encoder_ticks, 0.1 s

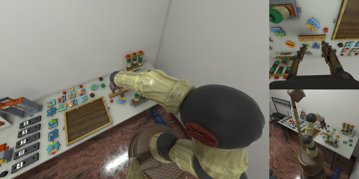R joints -33 -23 50 99 -12 31 23, 485 254 202, 39 12 -91, -31 95 -1, 60. Torso joints 89. Base. Head -9 56. Camera 44 182 828, 55 -9 -83, -16 -99 0
1678,1783,2620,3174,1908,2405,2314,60,89,0,0,2048,1944,2685

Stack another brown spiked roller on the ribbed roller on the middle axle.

1628,1854,2635,3106,1868,2386,2399,60,89,0,0,2048,1944,2685
